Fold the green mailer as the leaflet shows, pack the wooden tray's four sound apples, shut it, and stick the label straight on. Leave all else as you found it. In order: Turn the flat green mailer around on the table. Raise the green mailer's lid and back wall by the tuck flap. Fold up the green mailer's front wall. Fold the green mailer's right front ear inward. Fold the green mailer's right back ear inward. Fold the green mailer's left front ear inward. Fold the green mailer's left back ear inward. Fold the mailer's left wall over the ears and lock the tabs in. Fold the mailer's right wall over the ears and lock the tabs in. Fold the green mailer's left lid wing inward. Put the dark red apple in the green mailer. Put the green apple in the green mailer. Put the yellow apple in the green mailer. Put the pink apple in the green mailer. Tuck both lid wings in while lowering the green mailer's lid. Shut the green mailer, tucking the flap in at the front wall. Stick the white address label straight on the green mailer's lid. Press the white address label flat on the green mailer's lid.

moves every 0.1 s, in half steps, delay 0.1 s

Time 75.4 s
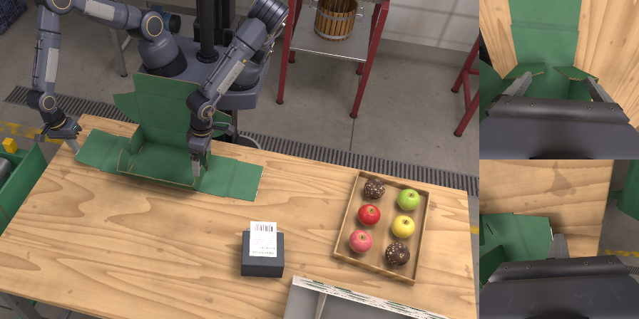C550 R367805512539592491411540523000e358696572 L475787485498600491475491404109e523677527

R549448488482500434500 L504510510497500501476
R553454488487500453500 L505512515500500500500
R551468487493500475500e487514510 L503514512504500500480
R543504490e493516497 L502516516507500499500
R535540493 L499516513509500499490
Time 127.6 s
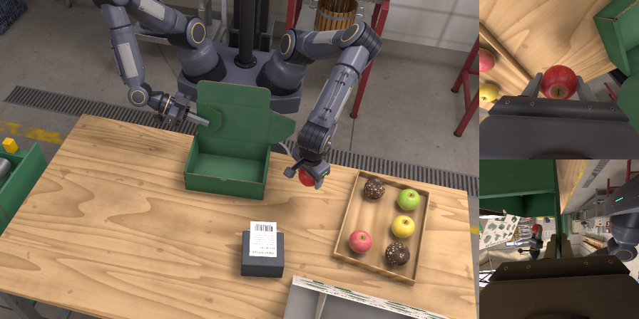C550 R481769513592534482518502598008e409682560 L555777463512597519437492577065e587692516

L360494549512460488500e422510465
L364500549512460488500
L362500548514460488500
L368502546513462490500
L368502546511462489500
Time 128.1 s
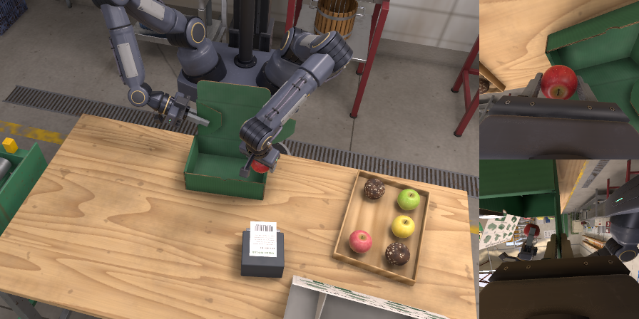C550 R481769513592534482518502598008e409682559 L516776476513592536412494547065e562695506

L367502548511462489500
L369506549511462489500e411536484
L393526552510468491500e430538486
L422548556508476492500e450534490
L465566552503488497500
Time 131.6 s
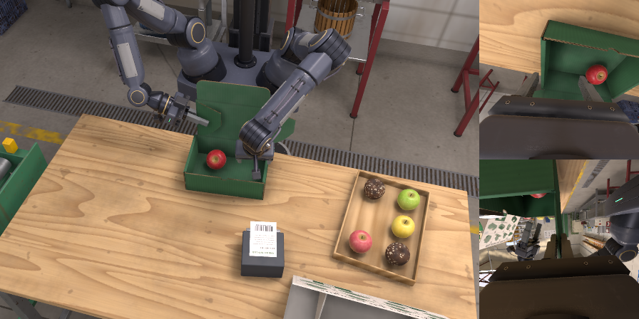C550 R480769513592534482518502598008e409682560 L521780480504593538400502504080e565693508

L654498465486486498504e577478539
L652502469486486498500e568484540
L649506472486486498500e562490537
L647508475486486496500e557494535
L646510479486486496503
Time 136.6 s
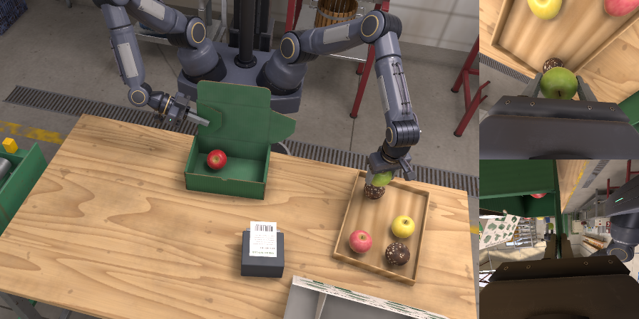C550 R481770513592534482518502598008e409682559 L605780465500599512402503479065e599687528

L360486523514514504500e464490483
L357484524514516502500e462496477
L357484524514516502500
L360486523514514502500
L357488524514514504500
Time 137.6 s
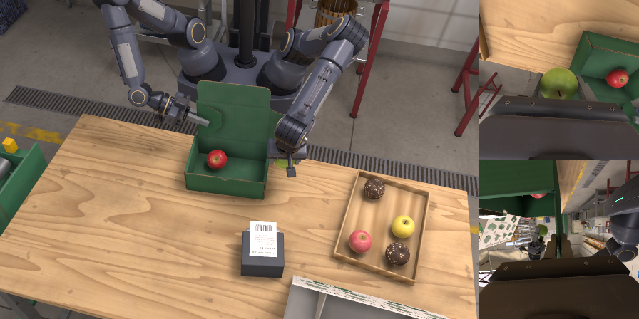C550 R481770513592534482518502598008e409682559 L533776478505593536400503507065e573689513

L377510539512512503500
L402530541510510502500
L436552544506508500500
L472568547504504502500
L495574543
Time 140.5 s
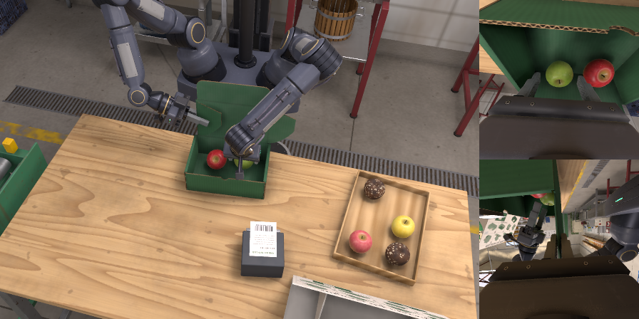C550 R480770513592534482518502598008e409682560 L509789491507590543401500516074e560696506

L572438444490488498504e549472523
L610466440486482496500
L630484440482478497506
L637496443482478497500
L639498444482478497500
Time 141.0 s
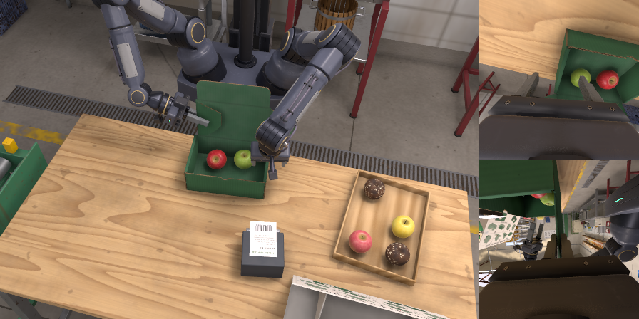C550 R480770513592534482518502598008e409682560 L535780475503595532400503500080e575689513

L636502445482480497500
L636504445480478496504e555500523
L629508446480478496500e549508517
L628512448482480497500e544512510
L627512447482480497500e539516506
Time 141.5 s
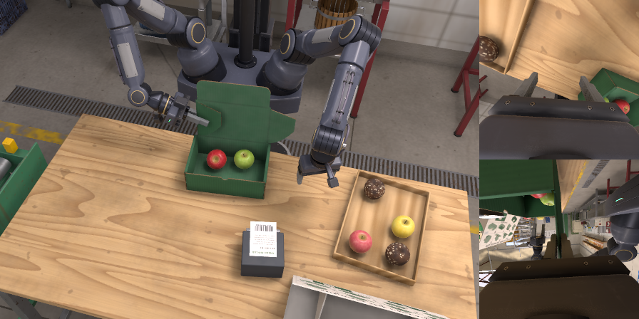C550 R480770513592534482518502598008e409682560 L569782461501599517402504481084e588689519

L624512448483480495504e536522502
L628512448483480495500
L626512449482480497500
L627512447482480497500
L626510449482480497504
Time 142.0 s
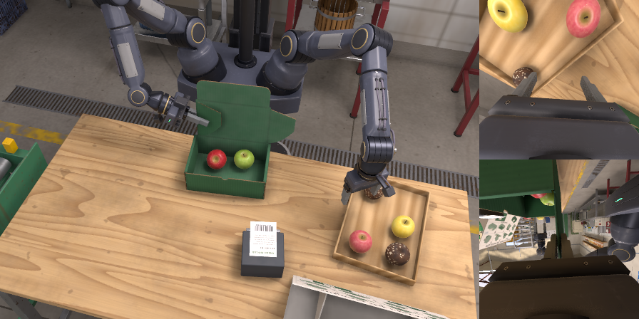C550 R480770513592534482518502598008e409682560 L602785447502600502407503463088e598696518

L611510454484482496500
L600508460484484496500
L590508462486486496500
L579506468488488497500
L549504482492492499500
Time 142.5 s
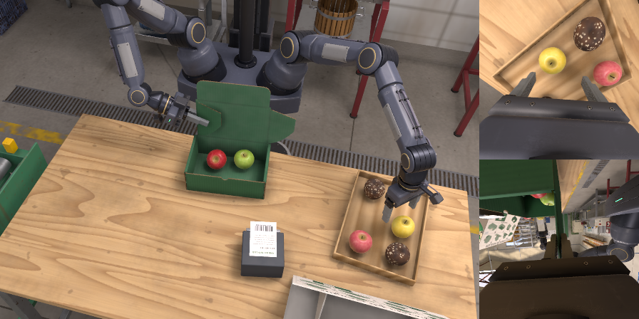C550 R480770513592534482518502598008e409682560 L627788436505599491413500450092e603709514

hold
L500496500
hold
hold
hold
hold
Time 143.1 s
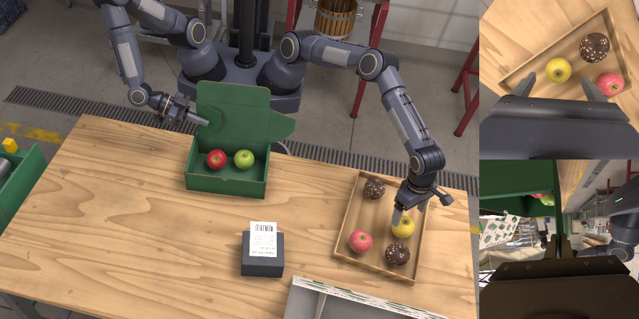C550 R480770513592534482518502598008e409682560 L630788435505599489414499449092e604710514

hold
L497498503
hold
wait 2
L501524503
L502550501
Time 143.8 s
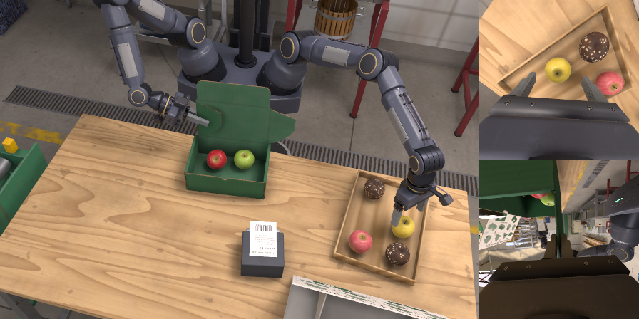C550 R480770513592534482518502598008e409682560 L630789435506599489414499449092e604711514

L503564499
L502558496500500500468
L502554496
L502546496
L501526498
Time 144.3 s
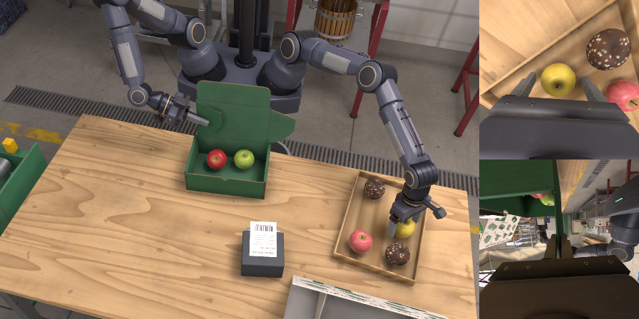C550 R480770513592534482518502598008e409682560 L630804434505599489414499449078e604720510

hold
hold
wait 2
L498468506
L494436508e505462515
L492406509
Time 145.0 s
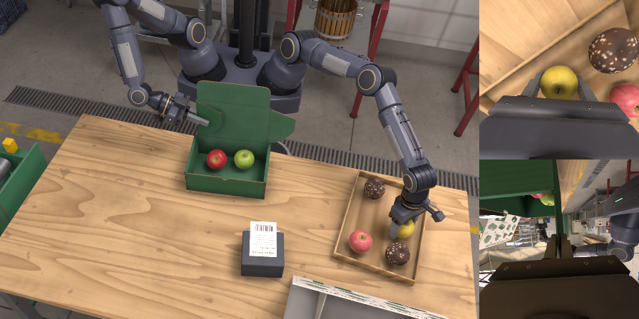C550 R481770513592534482518502598008e409682560 L630802434505599489414499449066e605717512

L480400516500502500500
L444416524502508501500
L403438535503512499500
L374464542504516500500
L368476544504518502500
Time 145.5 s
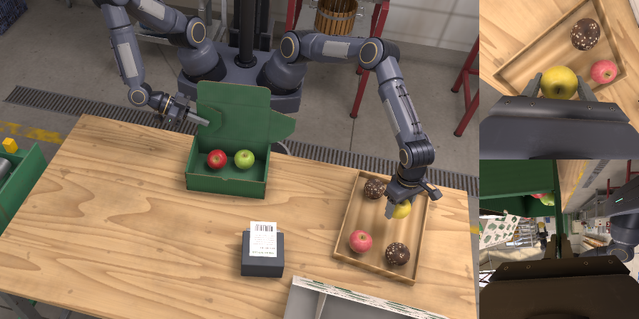C550 R481770513592534482518502598008e409682559 L619784438505599490412500453066e602701518

L361484545504518502500
L361484545504518502500e468456519
L362484544504518502500
L367484543504518502500
L364484544504518502500
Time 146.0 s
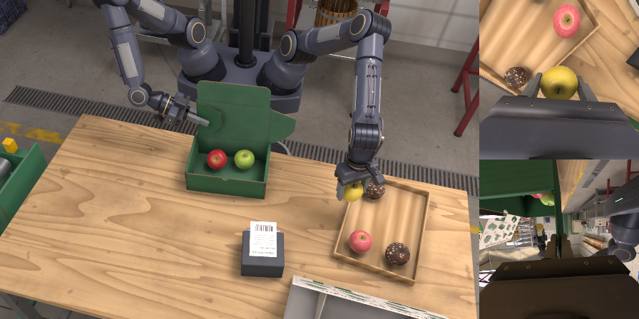C550 R481770513592534482518502598008e409682559 L581779451503600492405501469066e591684525

L364486544504518502500
L367488543504518502500
L365488543504520502500
L367492543504518502500e459496485
L371496543504518502500e457502479
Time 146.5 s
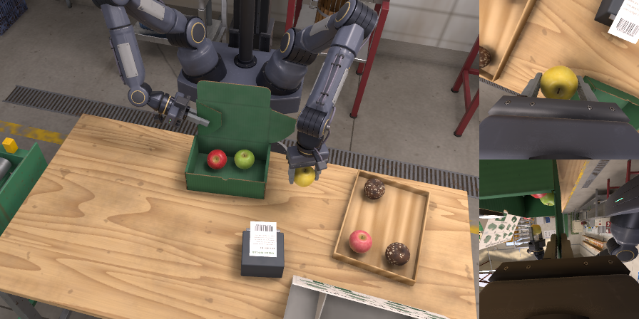C550 R481770513592534482518502598008e409682559 L546776462502600495401501486066e580680524

L374500542504518502500e450506474
L372500541502518501500e442508473
L372502541502516501500
L371502543504516502500
L374502542504518502500
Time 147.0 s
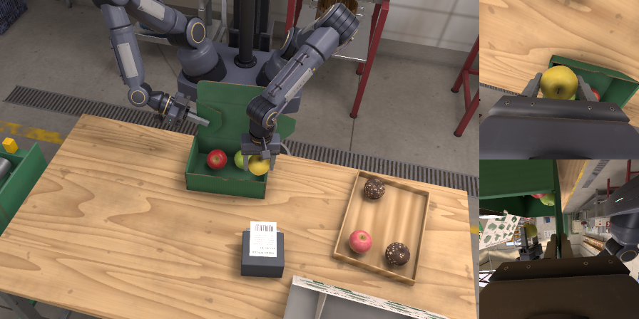C550 R481770513592534482518502598008e409682559 L514777473501600497400501501066e565681518

L374504542504518502500
L389520536502514501500
L403540533502512501500e430538470
L444562520502508501500
L479576508
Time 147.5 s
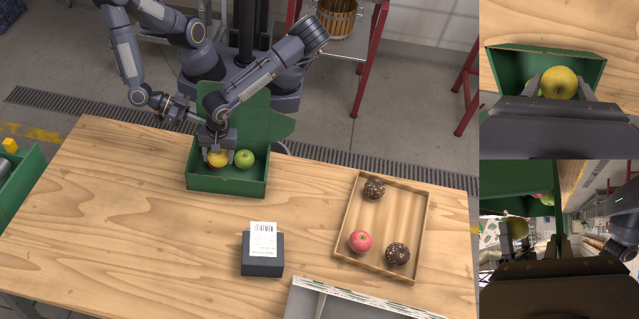C550 R480770513592534482518502598008e409682559 L485783482500600500401500514066e547689511

L498586504
L502584501
L502570501
L504556502498500499510
L502530501498500499509
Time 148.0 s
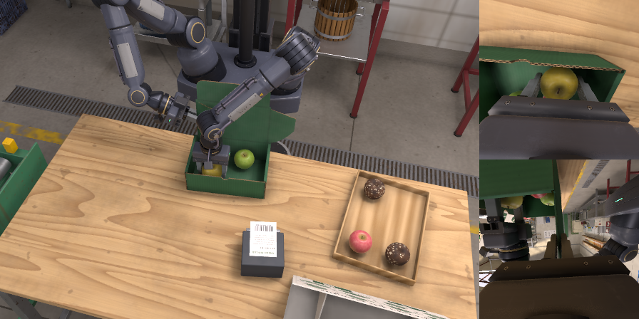C550 R480770513592534482518502598008e409682559 L483803482500600500401500514066e541698506

L502510501
hold
hold
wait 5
L504500502
hold
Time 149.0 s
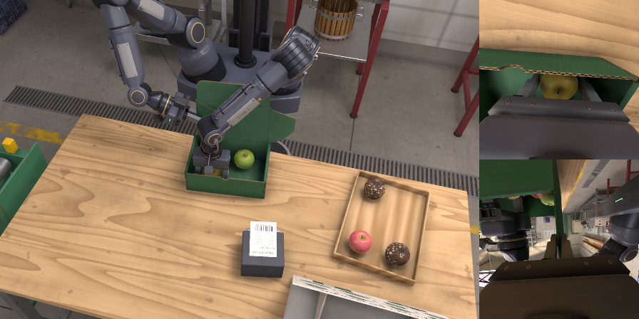C550 R480770513592534482518502598008e409682559 L484806482501600500401501514075e540698506

hold
hold
L502452501
L502408501e531460520
L507380499499502502500
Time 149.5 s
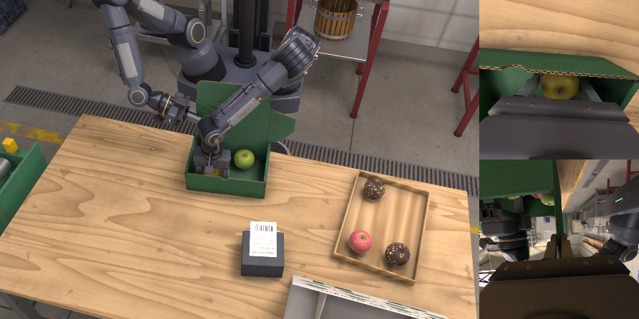C550 R480770513592534482518502598008e409682559 L484800482500600500401500514075e543694508

L523390492500506500500
L566422467497520497500
L610460445496536494500
L643486430494544493500
L648494428494546493503
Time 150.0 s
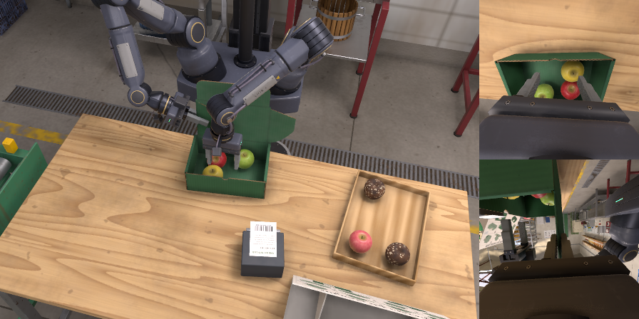C550 R480770513592534482518502598008e409682559 L500780474502600497405503532075e560686513

L647496425493546491500e584508507
L648496423493546491500e582512506
L647498425492546492500e575514508
L641500429492546492500e566516508
L641506429492546492500e561524504
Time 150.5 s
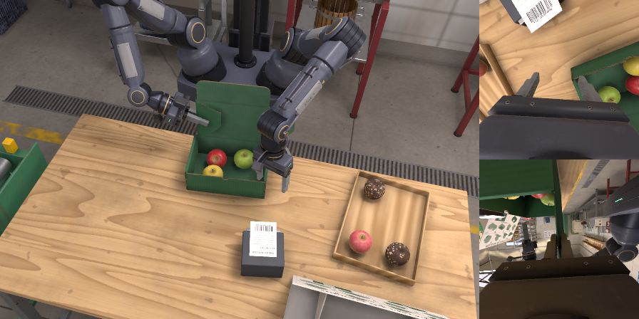C550 R480770513592534482518502598008e409682559 L537780454506599490426511566078e581688515

L636510430492544492500e558532501
L638516430492542492500
L629518435494542493503
L627518436494542493500
L622518437492540492500
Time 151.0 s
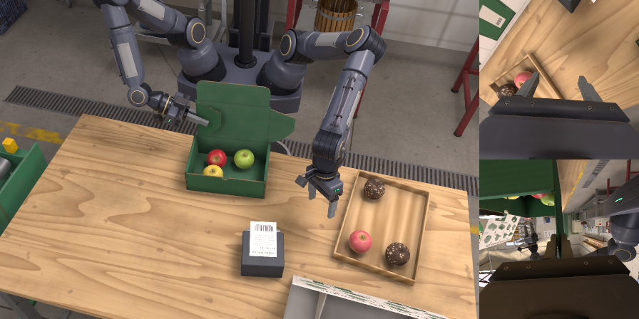C550 R480770513592534482518502598008e409682560 L569783438506598483453518587078e592696515

L611516443492536492500
L591512454494530493500
L552506474497518497500
L517502490
hold
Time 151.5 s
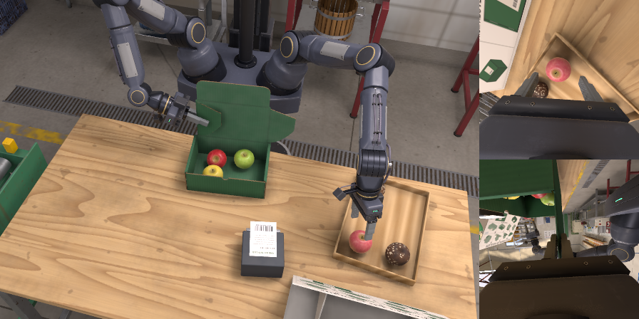C550 R480770513592534482518502598008e409682560 L594787424505597477480524595081e600707513

hold
L498498504
hold
hold
hold
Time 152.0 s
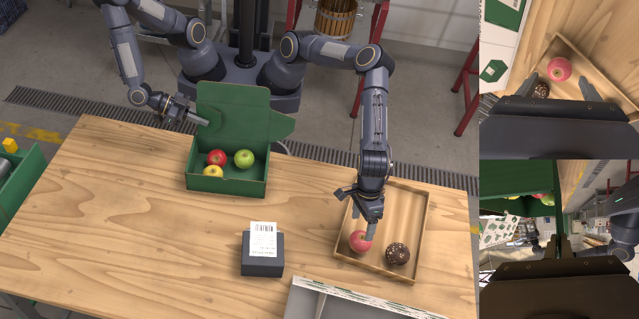C550 R480770513592534482518502598008e409682560 L594787424506597477480524595081e600707513

hold
hold
L497498501
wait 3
L502524496
L504548491e503538484
L505564489
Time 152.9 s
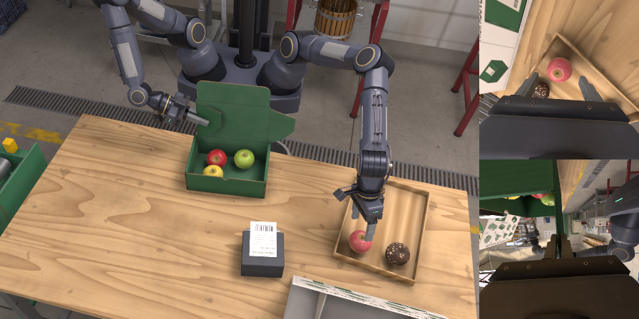C550 R480770513592534482518502598008e409682560 L594790423506597477480524595081e600711511

L505558487500500500479
L503554488
L502542490
L502524496
L500508500
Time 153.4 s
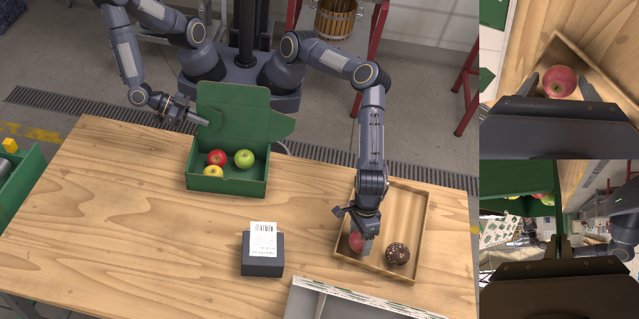C550 R480770513592534482518502598008e409682560 L595804420505597477480524595066e599720507

hold
hold
hold
L497470507
L496438516
L491406520498498499500
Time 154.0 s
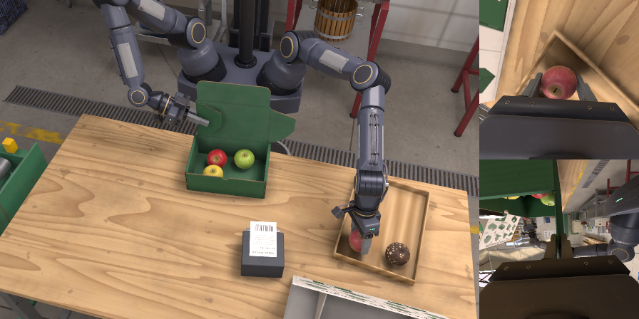C550 R480770513592534482518502598008e409682560 L594799421506597477480524595065e599716509

L479396530500494500500
L444410546503480503500e489428530
L407440565506464507500e477434523
L381462576508454508500
L376474578508452508500
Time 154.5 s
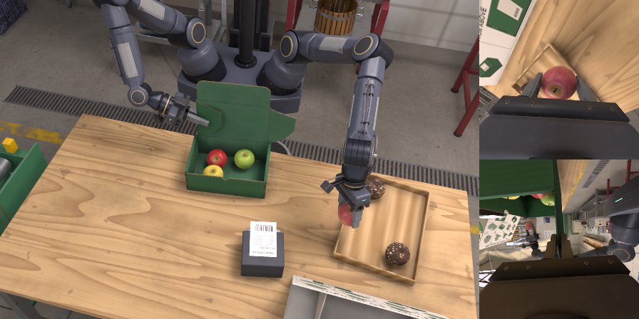C550 R480770513592534482518502598008e409682560 L578780434507598481460521589065e596697516

L371478580509450510500
L372480582509448510500
L374482581508448508500
L372486581508450508500e450474500
L374492577507452509500e452482495
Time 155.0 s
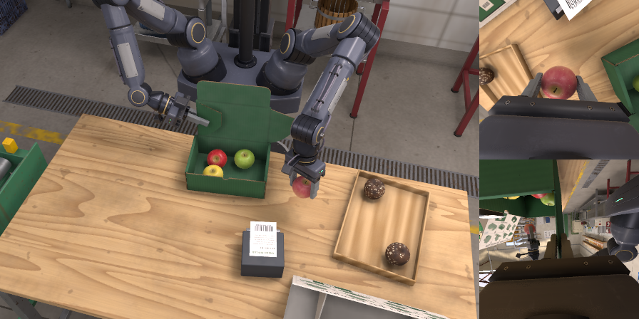C550 R480770513592534482518502598008e409682560 L546776454507599490424512563065e583686519

L377498576507452509500e451486492
L379500575507452509500
L379504575508452508500
L388514570508454508500
L402532563506460507500
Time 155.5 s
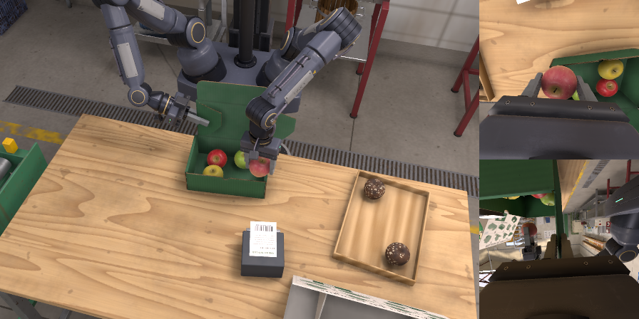C550 R480770513592534482518502598008e409682559 L518777471503600497405504531065e572683518

L437556541504474506500
L473578519503488503500
L494588504e481544462
L499588502e483546463
L502574501
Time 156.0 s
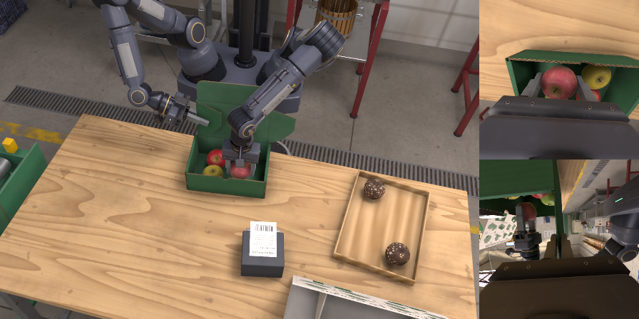C550 R480770513592534482518502598008e409682559 L506797478500600501401500515065e560691509

L504558502497500501510
L502534501498500499509
L501510503
hold
hold
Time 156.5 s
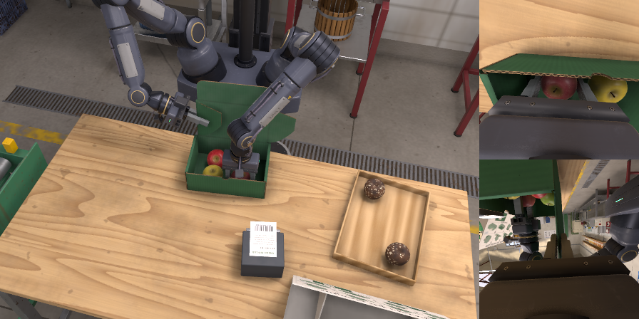C550 R480770513592534482518502598008e409682559 L507805478501600500401501515070e558694507

hold
hold
hold
hold
hold
L503498499
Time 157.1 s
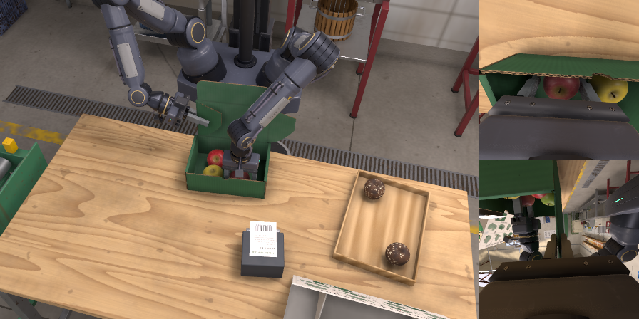C550 R480770513592534482518502598008e409682559 L506805478500600500401500515074e558694507

hold
hold
hold
R502502501 L501458503
R502504501 L501416503
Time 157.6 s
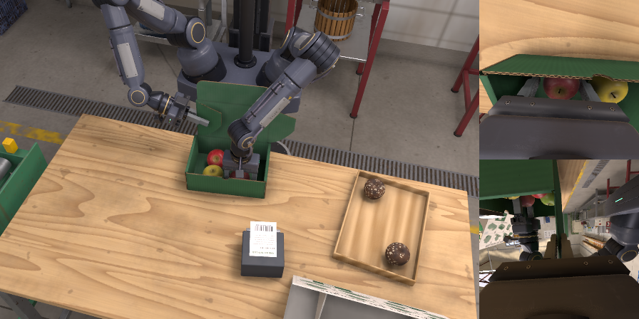C550 R480770513592534482518502598008e409682559 L507803478501600500401501515074e558693508

R501506503 L501392503499500502500
L507398503503496503496
R502508501 L535422510515482511500e559476529
L561446519528466521491
L584474527536454528500
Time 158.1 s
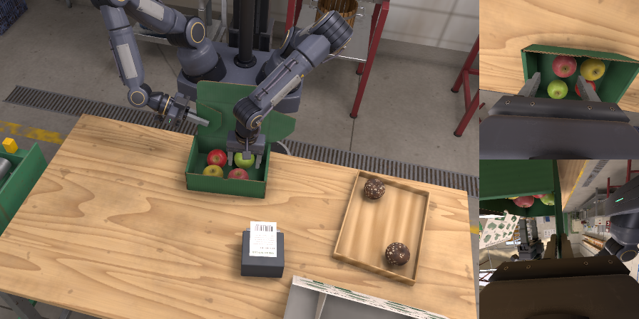C550 R480770513593533482518502598008e409683559 L513780480492599509400492503065e571684517

L588488529540452530496
L592494528541450531500
L591492526543448531495
L591492526541448532500
R501504503 L588492524541450532496
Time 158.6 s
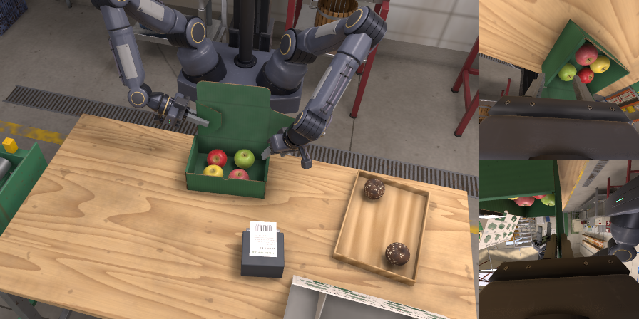C550 R480770513593533482518502598008e409683559 L536778486457585531415474454056e595686525

L589492525541450531500
L586488523541450531500e568528535
L570482540538452529500
L552474561538454529506
L531464580535456526500
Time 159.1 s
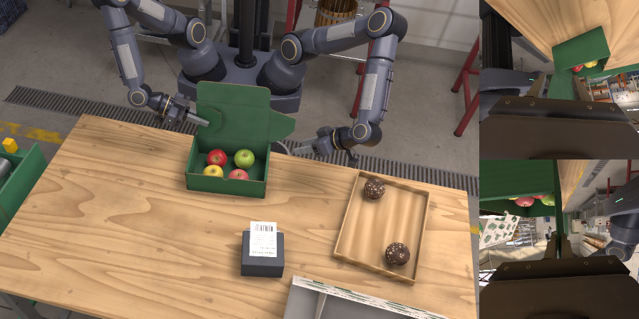C550 R480770513593533482518502598008e409683559 L555774495423557530452479415052e610690537

L515460589533460525511
L505460591532462522500
L495464583528466521500
L471474559520478515500
L449486528509490508500
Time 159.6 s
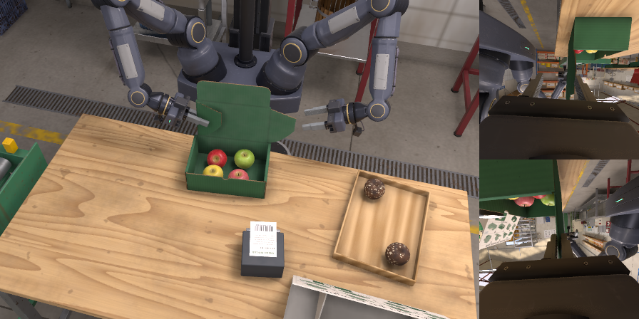C550 R480770513593533482518502598008e409683559 L556765515408535514484497401063e611681553

L457494510
hold
hold
hold
R501506503 L494498493503498499500
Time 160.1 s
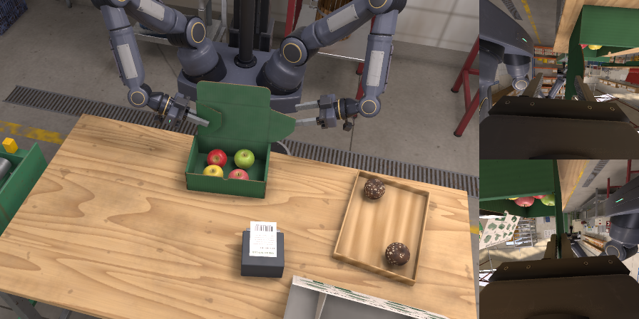C550 R480770513593533482518502598008e409683559 L550765517407534514485498401063e610680552

L488496482504496500500
L484498465
L482498455e509520478
R501506503 L473498452
R501506503 L461498458
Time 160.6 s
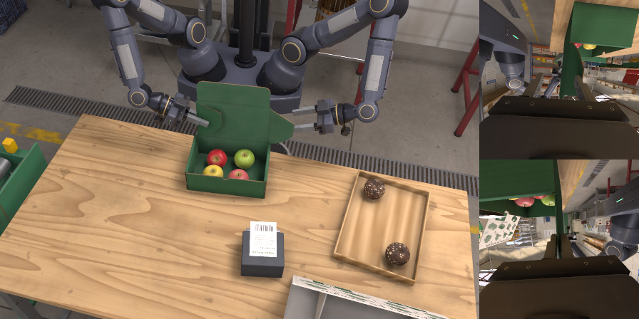C550 R480770512593533482518502598008e409683559 L546764508407534513486500401063e611683548

L449498466
L443498476
L439496491
L437496506
L440496518
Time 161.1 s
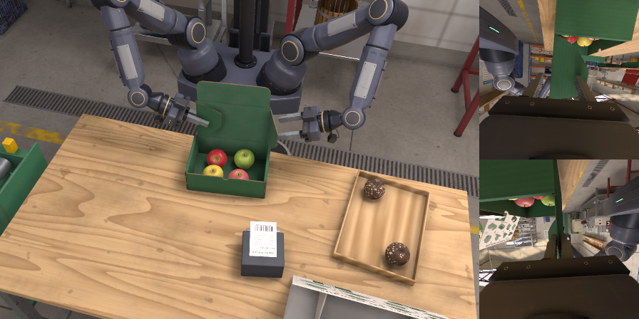C550 R480770513593533482518502598008e409683559 L532764502407534513487500401063e609685541

L446496525500500500474
L450498525
L454498522500502500460
L465498516500502500460
L477498512500500500460
